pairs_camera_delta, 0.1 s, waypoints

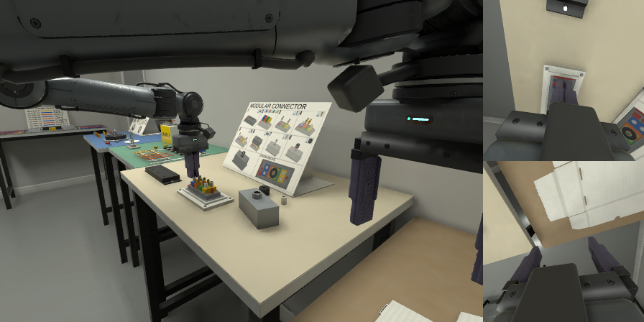R 162 68 228, 2 97 25, 50 20 -84, 94. L -151 38 750, 2 97 25, 79 -17 59, 6. Base. Camera 280, -2 -97 -25

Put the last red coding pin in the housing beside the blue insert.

R: position x=+0 y=+0 z=+0 | L: position x=+0 y=+1 z=+0 rotation rx=+0.5 ry=+0.7 rz=+0.2 grip=-5 | base forward=+0 left=+0 turn_left=+0.0
